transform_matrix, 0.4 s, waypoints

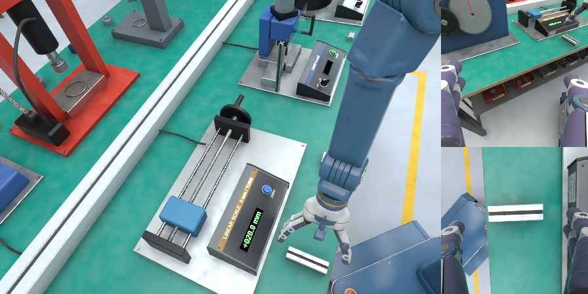R 451 -193 78, 25 27 -93, 71 -70 -1, 126, tips 0 -75 146, 12 74 147, -12 74 147. L 622 329 223, 30 -87 -40, -95 -30 -8, 126, tips 0 75 145, 12 -74 147, -12 -74 147. Camera 663 -58 772, -13 -57 -81, -94 34 -9
right matrix: 0.654 0.714 0.250 0.451 0.660 -0.700 0.271 -0.193 0.369 -0.013 -0.929 0.078; gripper: 0.126; thumb: 0.000 -0.075 0.146; index: 0.012 0.074 0.147; middle: -0.012 0.074 0.147
left matrix: 0.047 -0.951 0.304 0.622 -0.403 -0.297 -0.866 0.329 0.914 -0.082 -0.398 0.223; gripper: 0.126; thumb: 0.000 0.075 0.145; index: 0.012 -0.074 0.147; middle: -0.012 -0.074 0.147

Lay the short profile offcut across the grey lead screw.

right matrix: 0.651 0.714 0.258 0.455 0.661 -0.700 0.269 -0.190 0.373 -0.005 -0.928 0.062; gripper: 0.122; thumb: 0.000 -0.070 0.146; index: 0.012 0.069 0.147; middle: -0.012 0.069 0.147
left matrix: 0.048 -0.951 0.304 0.623 -0.403 -0.297 -0.866 0.329 0.914 -0.081 -0.398 0.222
